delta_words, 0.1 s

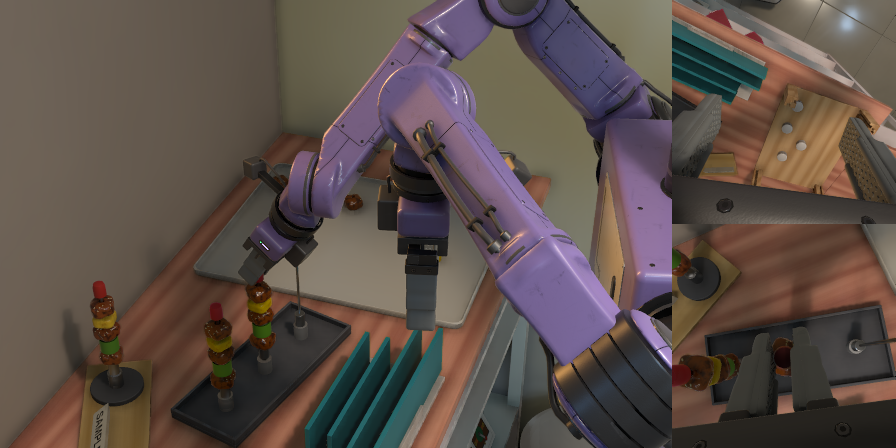R -135 896 1227, -45 84 31, 55 0 83, 16. L 72 687 903, 0 100 0, -11 0 -99, 94. Base. Camera 1089, -1 56 83, 100 3 0

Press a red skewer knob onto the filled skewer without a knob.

R right 1 down 4 away 1 close 16 L right 0 B500500500
